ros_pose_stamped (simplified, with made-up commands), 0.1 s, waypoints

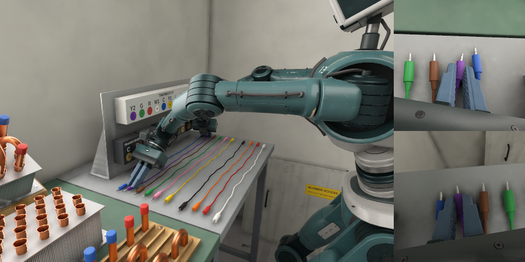R 598 -279 866, 12 -69 -71, -98 -17 0, 11. L 595 281 866, 15 69 -70, 98 -22 0, 11. Base. Camera 118 815 1253, 42 -86 -30, -89 -45 2
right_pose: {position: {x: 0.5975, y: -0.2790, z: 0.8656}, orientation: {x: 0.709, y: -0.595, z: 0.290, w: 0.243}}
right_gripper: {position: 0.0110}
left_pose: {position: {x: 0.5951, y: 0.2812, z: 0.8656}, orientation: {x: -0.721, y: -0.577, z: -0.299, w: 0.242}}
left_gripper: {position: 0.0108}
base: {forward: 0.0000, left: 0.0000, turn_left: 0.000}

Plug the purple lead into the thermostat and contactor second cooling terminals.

right_pose: {position: {x: 0.5949, y: -0.2781, z: 0.8716}, orientation: {x: 0.709, y: -0.593, z: 0.289, w: 0.247}}
right_gripper: {position: 0.0000}
left_pose: {position: {x: 0.5906, y: 0.2812, z: 0.8696}, orientation: {x: -0.721, y: -0.578, z: -0.297, w: 0.240}}
left_gripper: {position: 0.0000}
base: {forward: 0.0003, left: 0.0003, turn_left: -0.001}
